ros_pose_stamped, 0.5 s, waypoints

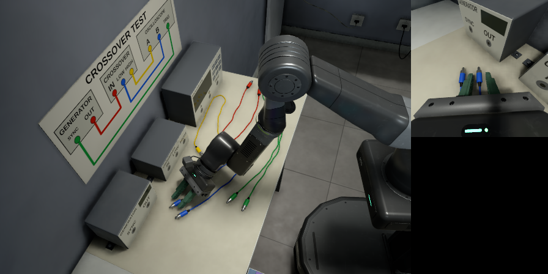R 724 56 18, 62 48 -62, 61 -79 0, 28. Camera 522 497 938, 12 -59 -80, -99 -8 -9
pose: {position: {x: 0.7243, y: 0.0556, z: 0.0177}, orientation: {x: -0.851, y: -0.290, z: -0.414, w: 0.141}}
gripper: {position: 0.0282}

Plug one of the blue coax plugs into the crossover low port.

pose: {position: {x: 0.7247, y: 0.0555, z: 0.0117}, orientation: {x: -0.851, y: -0.290, z: -0.414, w: 0.141}}
